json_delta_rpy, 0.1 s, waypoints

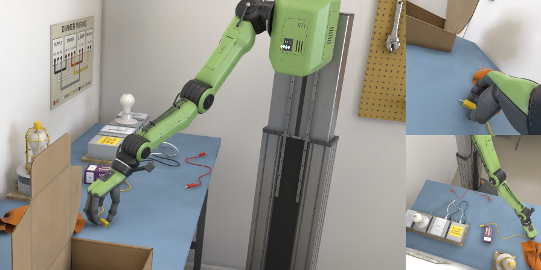R 655 -316 15, 8 4 -100, 91 -41 6, 23, tips 14 28 124, 24 66 125, 6 65 125, -10 40 66. Base. Camera 1736 500 701, -86 -42 -30, -46 88 9

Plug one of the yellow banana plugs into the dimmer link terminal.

{"arm": {"position": {"x": -0.8, "y": 0.2, "z": -2.2}, "rotation": {"roll": -0.2, "pitch": 0.2, "yaw": -0.2}, "grip": 0.14, "thumb": {"thumb_x": 0.8, "thumb_y": 4.3, "thumb_z": 0.1}, "index": {"index_x": 0.0, "index_y": -6.9, "index_z": 0.1}, "middle": {"middle_x": 0.0, "middle_y": -4.0, "middle_z": 0.0}, "ring": {"ring_x": 0.0, "ring_y": 0.0, "ring_z": 0.1}}, "base": {"forward": 0.0, "left": 0.0, "turn_left": 0.1}}
